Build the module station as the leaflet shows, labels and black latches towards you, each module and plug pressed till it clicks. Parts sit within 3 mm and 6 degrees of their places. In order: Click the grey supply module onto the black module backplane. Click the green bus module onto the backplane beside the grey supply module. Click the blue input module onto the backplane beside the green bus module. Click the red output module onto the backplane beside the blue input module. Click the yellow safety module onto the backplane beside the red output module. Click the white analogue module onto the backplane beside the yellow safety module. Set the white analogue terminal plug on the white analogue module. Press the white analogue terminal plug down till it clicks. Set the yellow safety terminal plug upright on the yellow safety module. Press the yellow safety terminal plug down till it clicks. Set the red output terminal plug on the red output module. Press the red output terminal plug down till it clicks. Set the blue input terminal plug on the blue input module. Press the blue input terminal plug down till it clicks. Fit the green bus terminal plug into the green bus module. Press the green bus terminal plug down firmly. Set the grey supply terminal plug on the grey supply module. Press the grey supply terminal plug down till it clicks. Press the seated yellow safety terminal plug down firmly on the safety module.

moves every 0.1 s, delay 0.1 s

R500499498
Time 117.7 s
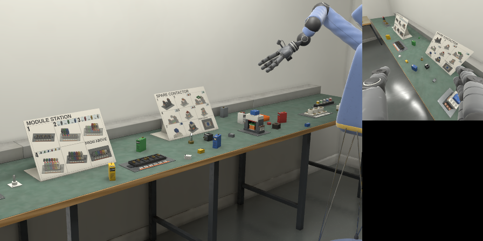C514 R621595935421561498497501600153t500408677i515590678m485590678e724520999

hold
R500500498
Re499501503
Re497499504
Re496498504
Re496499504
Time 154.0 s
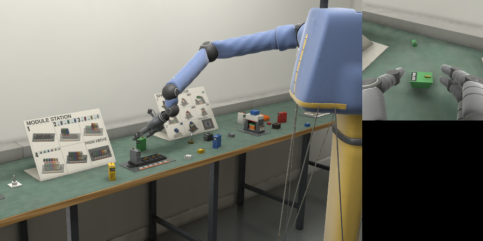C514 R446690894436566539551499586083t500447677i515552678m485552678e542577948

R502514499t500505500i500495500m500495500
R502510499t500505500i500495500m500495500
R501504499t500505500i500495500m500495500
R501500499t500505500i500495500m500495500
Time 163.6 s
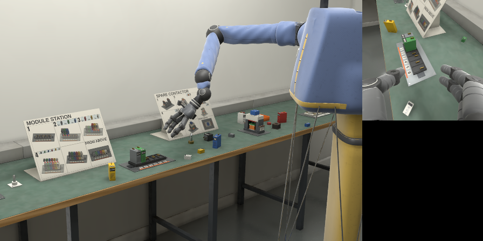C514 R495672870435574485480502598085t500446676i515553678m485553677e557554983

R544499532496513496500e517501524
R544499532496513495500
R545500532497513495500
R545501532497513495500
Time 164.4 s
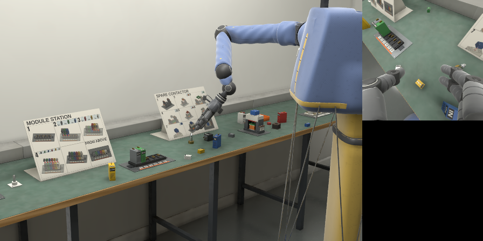C514 R531673897442581500517513598085t500446676i515553678m485553677e567554996

R542506530504516493500e479491475
R540509528506516492500e468484461
R531510522507513494500e462475450
R523512516507510495500e465474448
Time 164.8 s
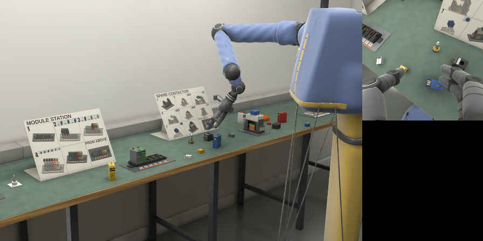C514 R548676909451586514539507592085t500446676i515553678m485553677e555547982

R514508509505507496500e478484466
Re492494488
hold
R501499501
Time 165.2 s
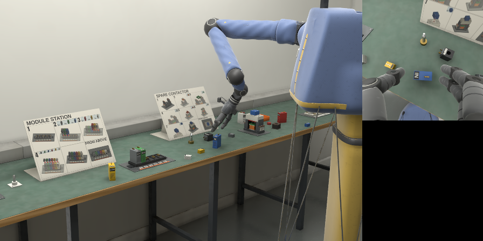C514 R553679913455587522546501589085t500446676i515553678m485553677e550542972

hold
hold
hold
hold
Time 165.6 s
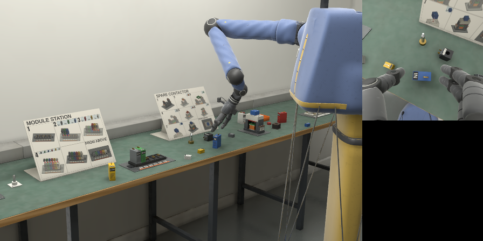C514 R553679913456587522546500589085t500446676i515553678m485553677e549542972

R503507498
R505516498501500501500
R504521498
R502523498t500505500i500495500m500495500
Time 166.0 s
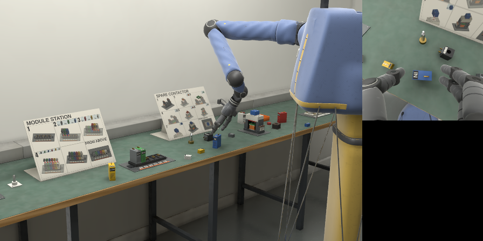C514 R554685913455586523546500589085t500446676i515553678m485553677e548548969

R502522498
R502519499t500505500i500495500m500495500
R502515499t500505500i500495500m500495500e505512508
R502510498t500505500i500495500m500495500
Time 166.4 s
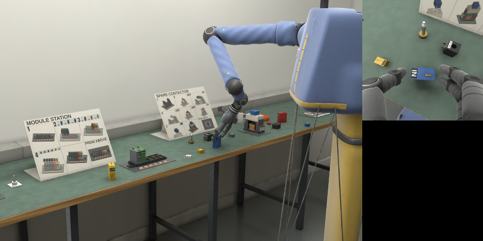C514 R554694913455586524546499589074t500451676i515548678m485548677e548556969

R502504498t500505500i500495500m500495500
Rt500505500i500495500m500495500
Rt500505500i500495500m500495500
Rt500505500i500495500
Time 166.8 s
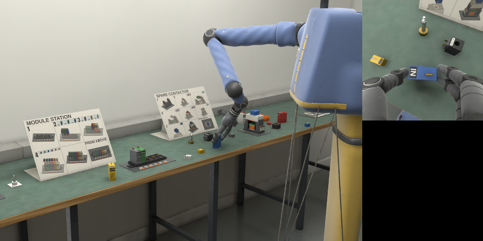C514 R554696913455586523546500589064t500457676i515543678m485542677e548557970

Rt500505500i500495500m500496500
R501499498t500505500i500495500m500496500
Rt500500501i500500501m500496500
Rt500507499i500495500m500495500
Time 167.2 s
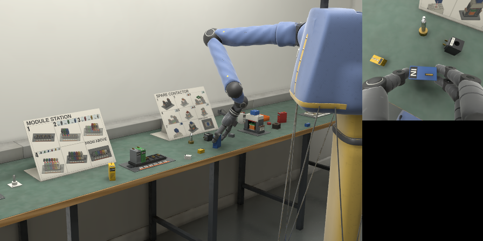C514 R554696913455586523546500589056t500460677i515539678m485538678e548557970

R501494499t500525492i500481495m500482496
R501486499t500541483i500468490m500470491
R502476499t500544480i500464488m500465489
R502466498t500544480i500463487m500464488
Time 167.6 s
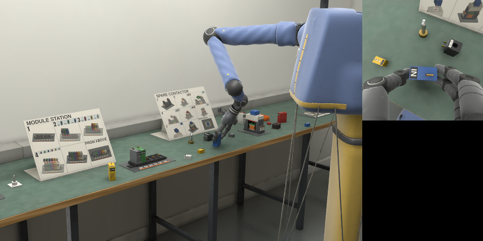C514 R554689913455586523546500589051t500464675i515538678m485538678e548553970

R501462498e498462498
R501464498t500543481e495451488
R501474498e498464493
R501487498e502485502
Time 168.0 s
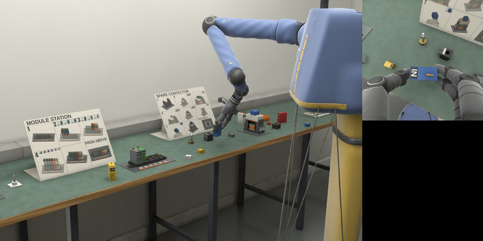C514 R554676913455586523546500589051t500464675i515538678m485537678e546536965

hold
hold
hold
R499491497496503503500
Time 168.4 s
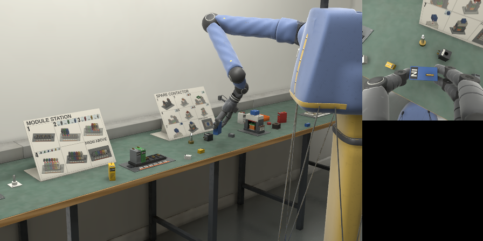C514 R554676913455586523546501589051t500464675i515538678m485537678e546535965

R497484494492506506500
R495484493489507507500
R494489493488509508500
R493492493487510509500
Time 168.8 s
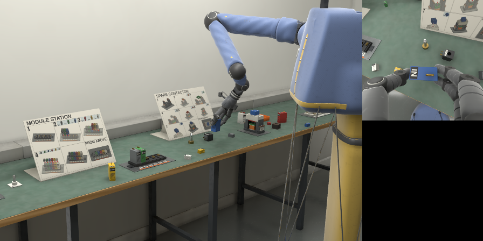C514 R551670911449584516555518582051t500464675i515538678m485537678e551533974

R492492492486510508500
R492492491486511507500e533523550
R492493491486511506500e534527550
R492494490486511505500e534526545
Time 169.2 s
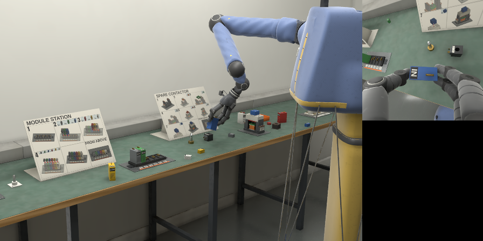C514 R546668908442581507565542563051t500464675i515538678m485537678e560540988

R492495489486512505500e534532543
R490492489486512504500e531525536
R491495489486513503500e524518528
R491495489486513502500e520511521
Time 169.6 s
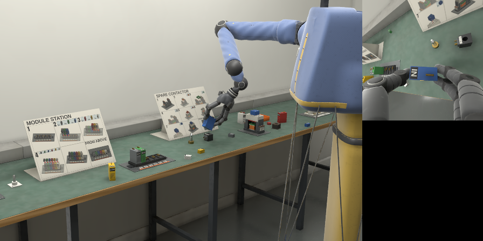C514 R540666904438579502573556539051t500464675i515538678m485538678e568549998

R490493489487513502500e516507518
R491495488487513501500e513509514
R491495488487513501500e511507512
R491496490487513501500e510507511
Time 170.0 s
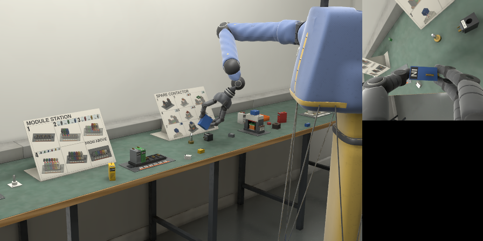C514 R536665900437578500577562515051t500464675i515538678m485538678e570551999

R490495489487513501500e509505510
R490495489487513501500e507506508
R490495489487513501500e506506507
R490497489487513500500e506507507
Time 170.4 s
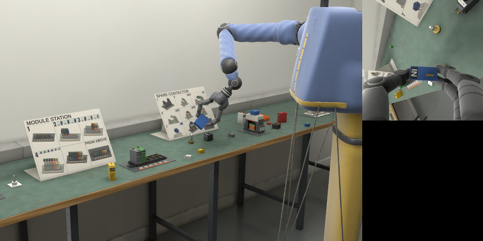C514 R530664896436577497576563483051t500464675i515538678m485538678e571552999

R489494489487513500500e506505506
R490496489487513500500e505505505
R491497489487513500500e505507504
R490496490487513500500e505506504
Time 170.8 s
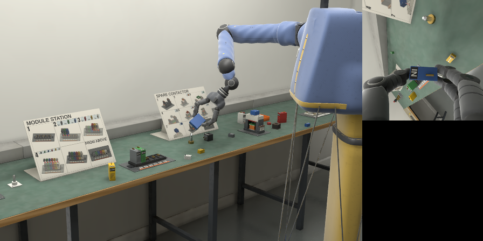C514 R525662893435576495571558459051t500464675i515538678m485537678e570554999

R490497490487514500500e503508504
R489496489487514500500e503508503
R489496489487513500500e504507503
R490497489487513500500e503508503
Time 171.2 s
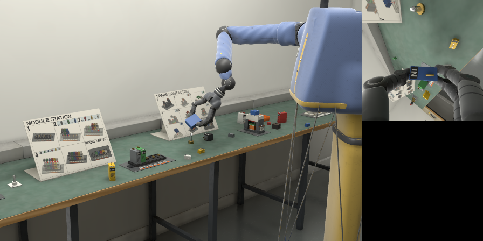C514 R520662889435575494559547434051t500464675i515538678m485537678e569556999

R490497489487513500500e502508504
R490496490487513499500
R490497490487513499500
R489497489487513500500
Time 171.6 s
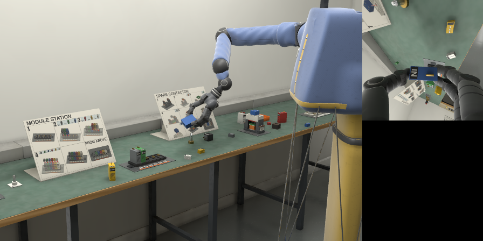C514 R514661885434575493544531416051t500464675i515538678m485537678e568559997

R490498489487513500500
R490497490487513499500
R490497490487513499500e501506501
R489497490486513499500
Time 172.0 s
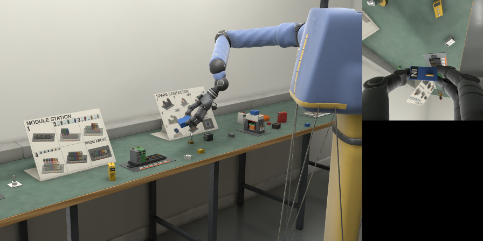C514 R508661880433574491524509403051t500464675i515538678m485537678e567562995

R489498490486513499500
R490498490487512499500
R490497489487512499500
R490498489487513499500
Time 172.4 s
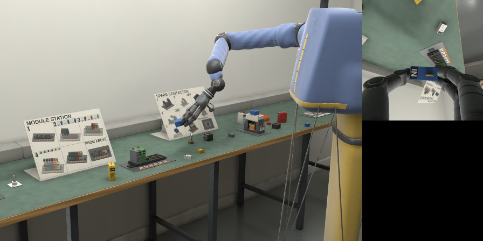C514 R503661877433573489504489401051t500464675i515538678m485537678e567567995

R489498489487513499500e499507497
R489498490487513499500
R489497490486513498500
R490498490486513498500
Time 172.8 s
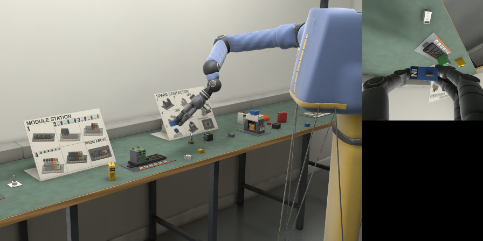C514 R498661873432573488483469406051t500464675i515538678m485537678e566570992

R490498490487513499500
R490498490487512499500
R489498489487512498500
R489498490487513498500e499508497
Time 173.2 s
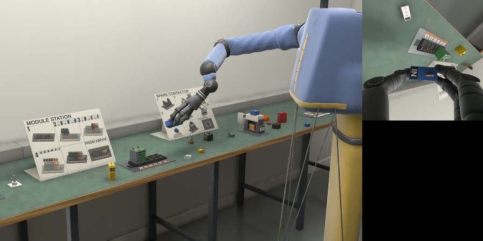C514 R492661869432572487465452420051t500464675i515538678m485537678e565576990

R489498490486513499500
R489498490486513499500
R490498491487512498500
R490499490487512498500
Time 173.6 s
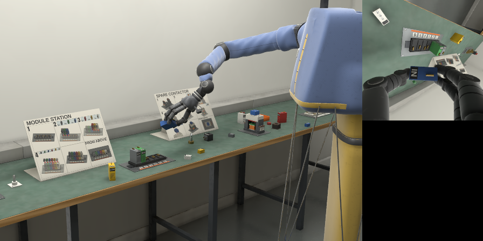C514 R487661865431571486449439440051t500464675i515538678m485537678e565580988

R489499489486513498500
R490499489486512498500e501510495
R489498490487512498500
R489499491487512498500t500542482i500462486m500463487
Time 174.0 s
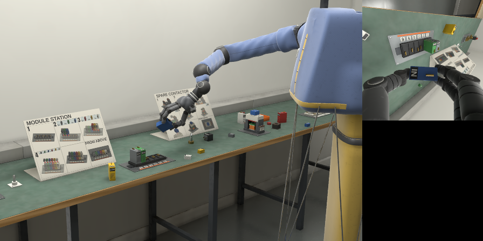C514 R482661861431571484439431461051t500464675i515538678m485537678e564585985

R490499490486512497500
R490499490486513497500
R489499489487513497500
R489500490487512497500e500512492
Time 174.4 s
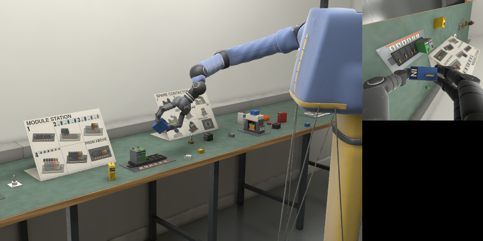C514 R477661857431571483430429489051t500464675i515537678m485537677e564592981

R489499490487512497500e500510494
R490499490487512497500
R490499490487512496500
R489499491487512495500
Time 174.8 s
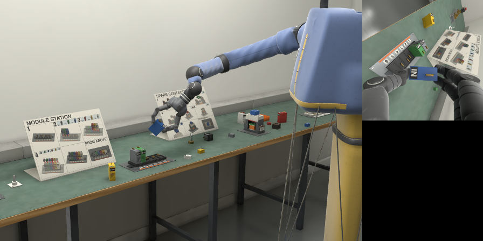C514 R471662853432571482426435520051t500464675i515537678m485537677e564598977

R489500491487512495500
R490500490487512494500
R490501491487512493500e498510488
R489500491488511492500e496507487
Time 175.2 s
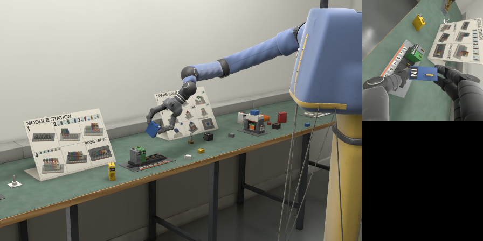C514 R466663850436574480426448543051t500464675i515537678m485537677e563603971

R490499491489511491500e495507485
R491501492489510490500e494506484
R491501492490510489500e494507483
R491500493490509487500e497517477
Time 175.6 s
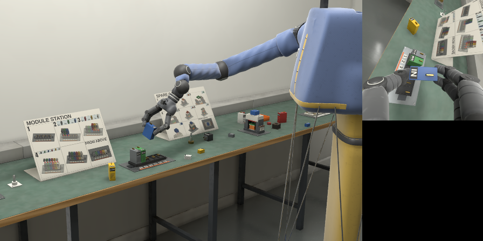C514 R462664847444579476428468562051t500464675i515537678m485537677e560606964

R491501493491508486500e497518475
R491503494492508486500e495514474
R492504493492508487500e498521469
R495512495495506491500e503523475
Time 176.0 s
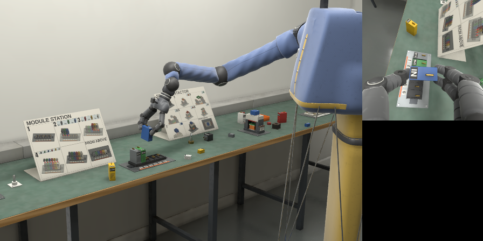C514 R458666844458586470432493573051t500464675i515537678m485537677e559614952

R499523497498503495500
R500527499499501498500
R501528499
R501517499
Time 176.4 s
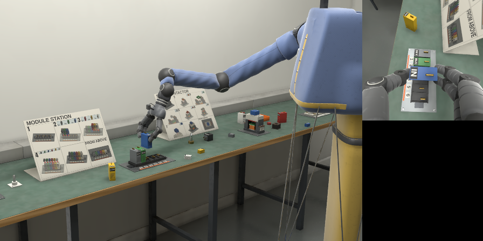C514 R457679844463587469434498575051t500464675i515537678m485537677e562621949

hold
hold
R501498499
R501500499
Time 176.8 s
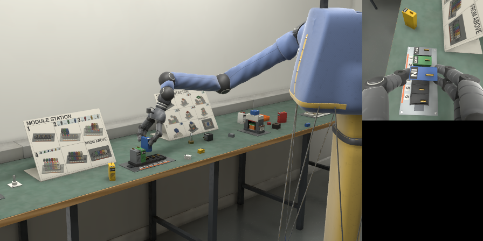C514 R457679843462587469434498575051t500464675i515537678m485537677e563622949

R501510499
R501519499
R501515499
hold
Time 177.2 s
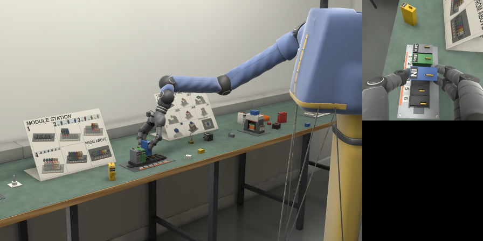C514 R457686843462587469434498575051t500464675i515537678m485537677e564625948

hold
hold
hold
R498501494
R496504491e499506486
